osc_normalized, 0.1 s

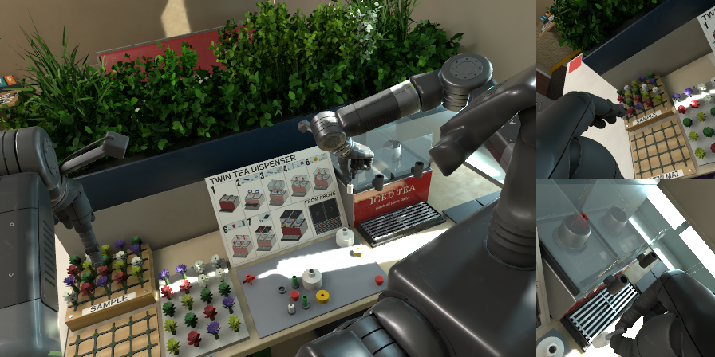R 485 -169 1081, 1 -2 -100, 16 -99 2, 0, tips 15 36 124, 16 53 126, 7 45 63, -10 43 56, -22 42 51. L 378 464 1313, 0 0 -100, -100 0 0, 96, tips 15 12 123, 21 -106 124, 4 -106 125, -13 -107 122, -28 -104 102. Base. Camera -143 393 1670, 74 -36 -56, -51 -85 -13

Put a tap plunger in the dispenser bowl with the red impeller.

[0.017, -0.145, 0.034, 0.000, -0.002, -0.108, 1.00, 0.000, -0.013, 0.006, -0.001, 0.019, 0.006, 0.000, 0.000, 0.007, 0.000, 0.000, 0.000, 0.004, -0.006, 0.007, 0.000, 0.000, 0.000, 0.000, 0.000, 0.000, -1.00, 0.000, 0.000, 0.000, 0.000, 0.000, 0.000, 0.000, 0.000, 0.000, 0.000, 0.000, 0.000, 0.000, 0.000, 0.000, 0.000, 0.000, 0.000]
